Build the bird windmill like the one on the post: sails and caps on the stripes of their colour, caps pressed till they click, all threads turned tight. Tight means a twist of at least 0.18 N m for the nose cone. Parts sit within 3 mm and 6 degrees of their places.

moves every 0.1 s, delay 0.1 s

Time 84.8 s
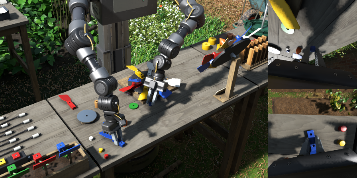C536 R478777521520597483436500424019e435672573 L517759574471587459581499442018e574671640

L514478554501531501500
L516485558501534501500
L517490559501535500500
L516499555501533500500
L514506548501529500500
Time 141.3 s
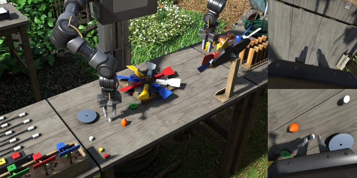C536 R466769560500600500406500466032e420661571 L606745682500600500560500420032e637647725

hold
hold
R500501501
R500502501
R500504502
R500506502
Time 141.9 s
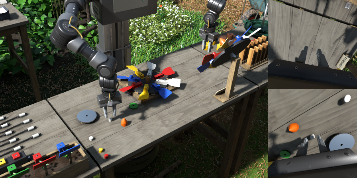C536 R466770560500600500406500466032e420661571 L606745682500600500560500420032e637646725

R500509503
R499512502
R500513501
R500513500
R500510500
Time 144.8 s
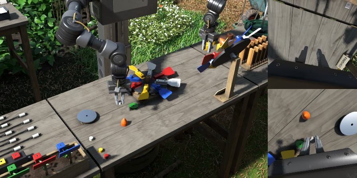C536 R480759575500600500401500486018e429657571 L606745682500600500560500420032e637647725

R542487542500518500500
R543488542500518500500
R543491542500518500500
R544495542500518500500e554500516
R544498542500518500500e556493520
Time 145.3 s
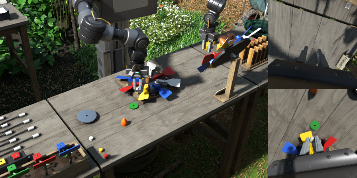C536 R503752596500600500401500517018e453657574 L606745682500600500560500420032e637647725

R544499542501518500500e555496524
R543499542501518500500
R543500542500518500500e550501531
R540502540500516499500e548498533
R536505535500514499500
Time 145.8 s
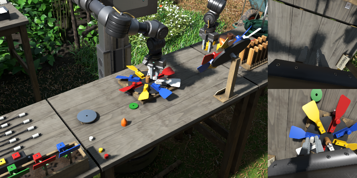C536 R526751618500600500412500548018e481657587 L606745682500600500560500420032e637646725

R529509528500512500500
R521513520500509500500
R513516512500506499500
R506517505
R501514501
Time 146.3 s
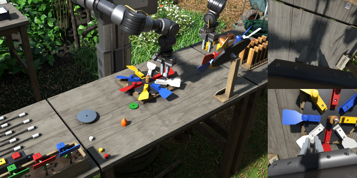C536 R540757632500600500423500564018e495662600 L606745682500600500560500420032e637647725

R499510500
R500506500
hold
hold
hold
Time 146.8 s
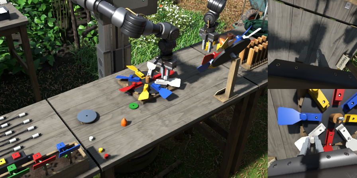C536 R541761632500600500423500564018e496665601 L606745682500600500560500420032e637647725

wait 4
R499502500
R498504501
R499505501
R499504500
R500504500
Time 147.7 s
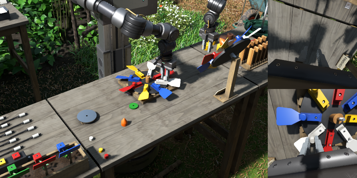C536 R540763632501600500423500564018e496666601 L606745682500600500560500420032e637647725

R500504500
R499505500
R499504500
R500504500
R500503500
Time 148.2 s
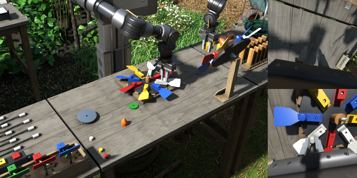C536 R540765632500600500423500564018e495668602 L606745682500600500560500420032e637647725

R500502500
hold
hold
R500502500500500500514
hold
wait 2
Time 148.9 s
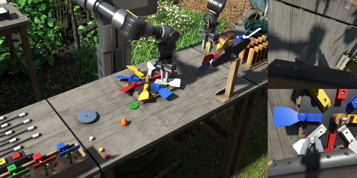C536 R540766632500600500423500564023e496668602 L606745682500600500560500420032e637647725

hold
hold
R499497500
R499494500
R500489500
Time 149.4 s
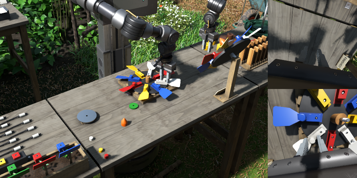C536 R540765632500600500423500564032e496668602 L606745682500600500560500420032e637647725

R499483499
R496478495
R491476490
R483478481e486480482
R476484473
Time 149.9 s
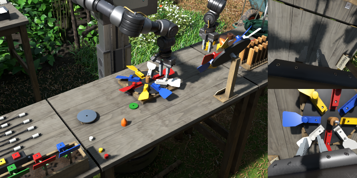C536 R538755629501600500423501564032e493662598 L606745682500600500560500420032e637647725

R469490465
R463496459
R459501455
R458504453
R458505453e452495476
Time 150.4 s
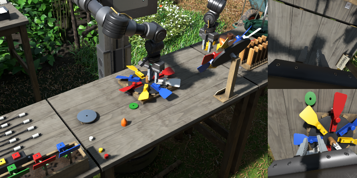C536 R520752609501600500423500564032e475657583 L606745682500600500560500420032e637647725

R458505453
R459505454
R459507454
R458507453
R458507454e458496492
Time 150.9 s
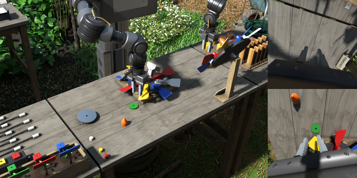C536 R498755585501600500423500564032e449655573 L606745682500600500560500420032e637646725

R459506454
R459506453
R459506454
R458506454
R459506453
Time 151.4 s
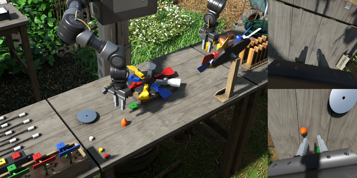C536 R476759561501600500423500564032e428654571 L606745682500600500560500420032e637647725

R459506454e481499501
R459507454
R460506455
R463508458
R468510464e499517501
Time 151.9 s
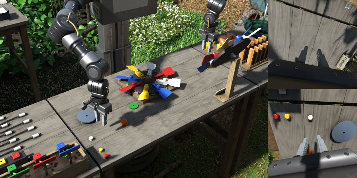C536 R455762537501600500423500564032e419656571 L606745682500600500560500420032e637647725

R476512473
R483513481
R491510489
R496508495
R499505499
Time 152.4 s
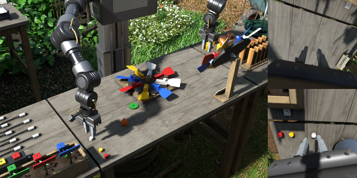C536 R445768526501600500423500564032e421663572 L606745682500600500560500420032e637647725

hold
hold
hold
R500501501
R500502502
R499504503
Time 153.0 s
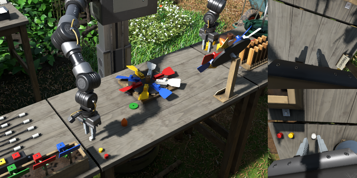C536 R445769526501600500423500564032e421664572 L606745682500600500560500420032e637647725

R499506503
R499509503
R499511502
R499513501
R500513501
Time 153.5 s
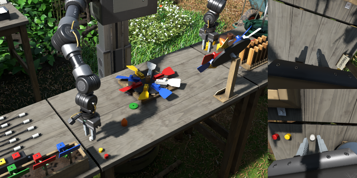C536 R445774527501600500423500564032e421667572 L606745682500600500560500420032e637647725

R500511501
R499507500
R500503500
R500501500
hold
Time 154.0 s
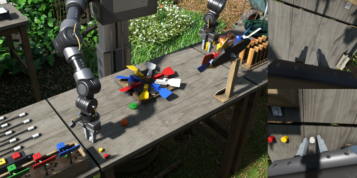C536 R445778527501600500423500564032e423671573 L606745682500600500560500420032e637647725

hold
hold
R500500500500500501468
hold
R500500500500500500500
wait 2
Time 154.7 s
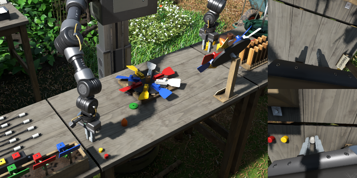C536 R445778527500600500423500564018e423671573 L606745682500600500560500420032e637647725

hold
R500498500
R500495500
R500489501
R500482501
R503477505
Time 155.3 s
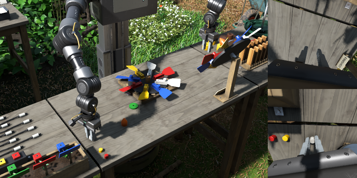C536 R445775527500600500423500564017e422669573 L606745682500600500560500420032e637647725

R506475512
R512476521
R517478530
R521483539e488483500
R526487547e495487499
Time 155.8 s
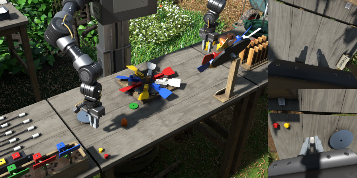C536 R450763537500600499423500564017e414659572 L606745682500600500560500420032e637647725

R529490551
R530491553
R529491552
R530491553
R530491553e524497497
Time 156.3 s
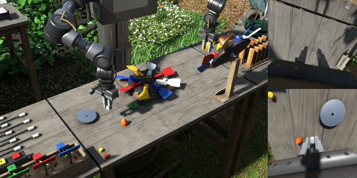C536 R465757564500600499423501564017e414655572 L606745682500600500560500420032e637647725

R529491553
R530491552
R530492552
R530493553
R529494552
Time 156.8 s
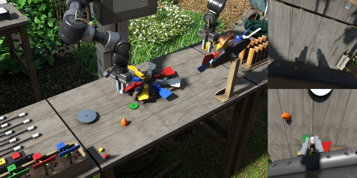C536 R481753591500600500423500564017e429655571 L606745682500600500560500420032e637647725

R529495553e554502508
R529497553
R530498553e563498518
R530500553e565495523
R530500552e563497528
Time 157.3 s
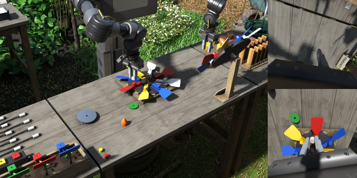C536 R497751619500600500423500564017e458656576 L606745682500600500560500420032e637647725

R529500553
R529500553
R529500552
R528501549
R524505544
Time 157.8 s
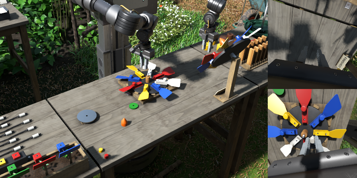C536 R512751646500600500423500564017e489658593 L606745682500600500560500420032e637647725

R519509535
R514514525
R509516515
R504517507
R501515502
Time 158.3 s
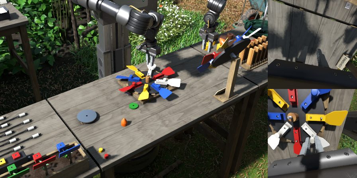C536 R520758660500600500423500564017e502664608 L606745682500600500560500420032e637647725

R500510500e500505502
R500505500
R500502500
hold
hold
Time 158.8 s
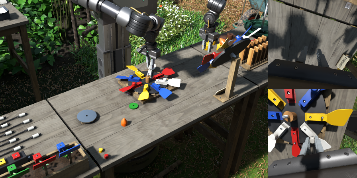C536 R521762661500600500423500564017e502668609 L606745682500600500560500420032e637647725

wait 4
R499502499
R499504499
R499504500
R500504500
R500504500
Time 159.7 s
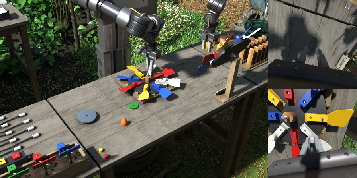C536 R520763660500600500423500564017e501668609 L606745682500600500560500420032e637647725

R500505500
R499505500
R499504500
R500503500
R500503500
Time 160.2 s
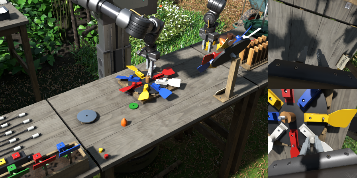C536 R520765660500600500423500564017e501670609 L606745682500600500560500420032e637647725

hold
R500502500
hold
hold
R500502500500500500514
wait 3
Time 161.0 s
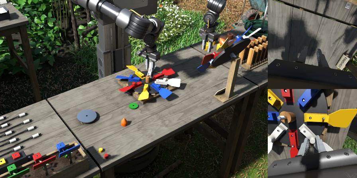C536 R520766660500600500423500564031e501671609 L606745682500600500560500420032e637647725

hold
hold
R499498500
R499495500
R500489500
R500483499
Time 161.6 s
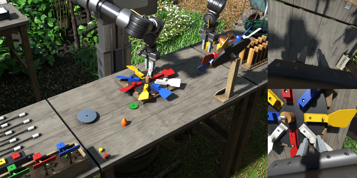C536 R520765660500600500423500564031e501670609 L606745682500600500560500420032e637647725

R498478495
R495476488499498500500
R491479478499497501500
R487484468499495501500
R482490458499494502500
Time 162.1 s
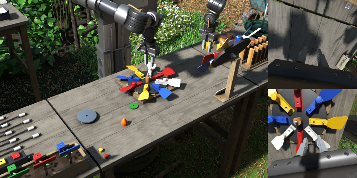C536 R518754654499600499422500562031e499662604 L606745682500600500560500420032e637647725

R479495449498493502500e467483465
R477499444498492502500
R476500443498491501500
R476500443497492501500
R476501443497492501500
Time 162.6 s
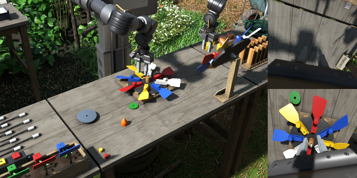C536 R507752627498600495413500550031e481655587 L606745682500600500560500420032e637647725

R477502443497492502500
R477504443497492502500
R477505443497491501500e458492483
R477505443497491501500
R477505442497492501500
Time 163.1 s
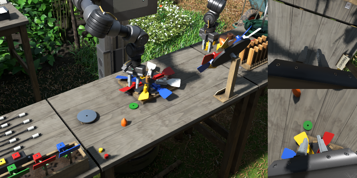C536 R494754597496599490407500537031e458651575 L606745682500600500560500420032e637647725

R477506443497492501500
R477506444497491501500
R478505443497491500500
R478505443497492500500e466506497
R477506443497492500500e470509498
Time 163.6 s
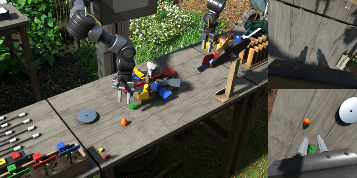C536 R482757567497599485403500522031e439650571 L606745682500600500560500420032e637647725

R477506443497491500500e473512499
R477506443496491500500e477509500
R477506444496492500500e486507500
R478505443497492501500e491510501
R480505444497491500500e494515501
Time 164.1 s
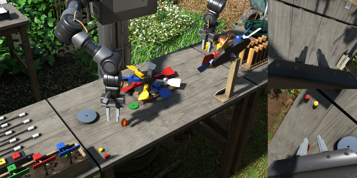C536 R470760537499598480400500508031e426654571 L606745682500600500560500420032e637646725

R479506444497491500500
R480508449496492500500
R484510457497494500500
R488511468498495500500
R493511478498496500500
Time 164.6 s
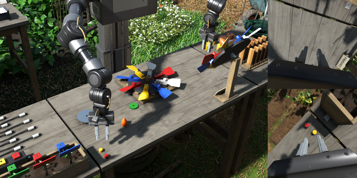C536 R460764511501597476400500494031e428662571 L606745682500600500560500420032e637646725

R497511487
R500509495
R500506499
hold
hold
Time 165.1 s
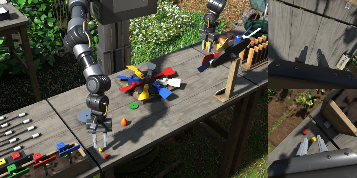C536 R458768506502597474400500492031e434669573 L606745682500600500560500420032e637646725

hold
R500501501
R500502502
R499504503
R498506503
R498509503
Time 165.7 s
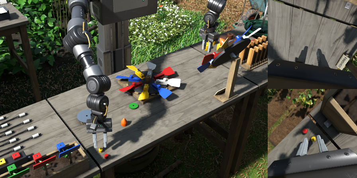C536 R458770507502597474400500492031e433669573 L606745682500600500560500420032e637646725

R499511502
R500513501
R500514501
R500511501
R501507500
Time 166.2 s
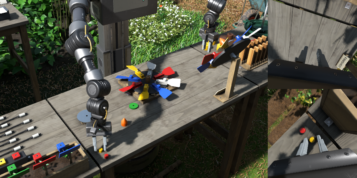C536 R458776508502597474400500492031e435674574 L606745682500600500560500420032e637646725

hold
R499501500
hold
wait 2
R500500500500500500468
hold
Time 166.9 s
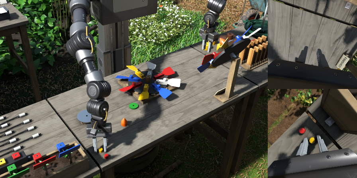C536 R458777508502597474400500492031e436676575 L606745682500600500560500420032e637646725

hold
hold
hold
hold
R500498500
R500494500
